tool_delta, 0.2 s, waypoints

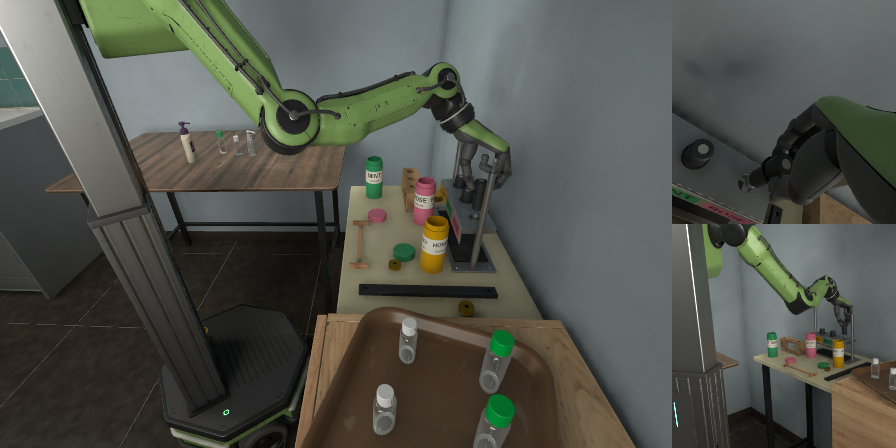R 283 328 626, 0 99 -16, 98 -3 -18, 18, tips 15 29 124, 24 63 126, 6 61 125, -10 43 56. Base. Camera 1292, -3 55 84, 100 6 0

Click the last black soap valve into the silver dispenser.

R500499506501503506485t503520494i497487495m500493497r500500500
